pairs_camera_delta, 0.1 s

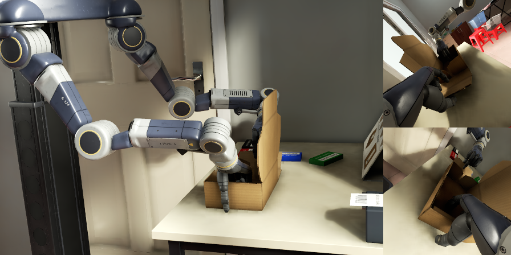R 106 192 1353, 10 97 22, 38 -25 89, 74, tips 15 3 125, 24 91 125, 7 92 125, -10 41 66, -21 39 59. L 216 90 1641, -3 98 -17, 26 18 95, 23, tips 20 -28 124, 21 -84 126, 6 -46 75, -10 -43 67, -21 -39 60. Base. Camera 498, -7 -97 -21

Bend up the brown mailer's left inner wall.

R: position x=-5 y=+16 z=-1 rotation rx=-0.3 ry=+0.2 rz=+2.0 grip=-2 thumb thumb_x=+0 thumb_y=+1 thumb_z=+0 index index_x=+0 index_y=+0 index_z=+1 middle middle_x=-1 middle_y=-5 middle_z=+2 ring ring_x=+0 ring_y=-2 ring_z=+1 little little_x=+1 little_y=-1 little_z=+4 | L: position x=+0 y=+0 z=-1 rotation rx=+0.1 ry=+0.0 rz=+0.0 grip=-1 thumb thumb_x=+0 thumb_y=+0 thumb_z=+0 index index_x=+0 index_y=+0 index_z=+0 middle middle_x=+0 middle_y=+0 middle_z=+0 ring ring_x=+0 ring_y=+0 ring_z=+0 little little_x=+0 little_y=+0 little_z=+0 | base forward=+0 left=+0 turn_left=+0.0
